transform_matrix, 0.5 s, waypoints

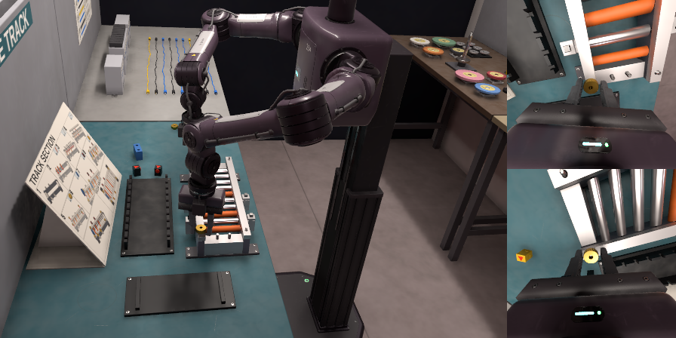R 439 -88 86, 0 0 -100, 20 98 0, 33. L 438 272 86, 0 0 -100, -96 28 0, 33. Base. Camera 533 1241 898, -19 -82 -53, -98 17 8
right matrix: -0.979 0.202 0.003 0.439 0.202 0.979 -0.001 -0.088 -0.003 0.000 -1.000 0.086; gripper: 0.033
left matrix: -0.276 -0.961 -0.004 0.438 -0.961 0.276 0.004 0.272 -0.003 0.005 -1.000 0.086; gripper: 0.033
base: 0.000 0.000 0.000

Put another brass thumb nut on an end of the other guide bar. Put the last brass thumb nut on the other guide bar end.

right matrix: -0.997 -0.083 0.002 0.446 -0.083 0.997 -0.001 -0.139 -0.002 -0.001 -1.000 0.121; gripper: 0.041
left matrix: 0.092 -0.996 -0.005 0.434 -0.996 -0.092 0.001 0.316 -0.002 0.005 -1.000 0.115; gripper: 0.040
base: 0.001 -0.001 0.000
